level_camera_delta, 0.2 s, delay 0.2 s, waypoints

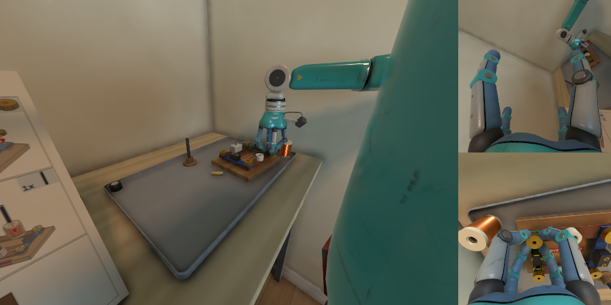R 137 198 476, 0 100 1, -100 0 7, 20, tips 0 -17 123, 17 0 122, 0 16 123, -17 0 123. L -193 -174 86, 38 7 92, 88 29 -38, 126, tips 0 73 123, 73 0 123, 0 -73 123, -73 0 123. Base. Head -51 24. Camera 251, 0 41 91, 100 0 0

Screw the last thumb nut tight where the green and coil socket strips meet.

R500500501500503500506t500496500i504500500m500504500r496500501 L500500500 B500500500 E501500
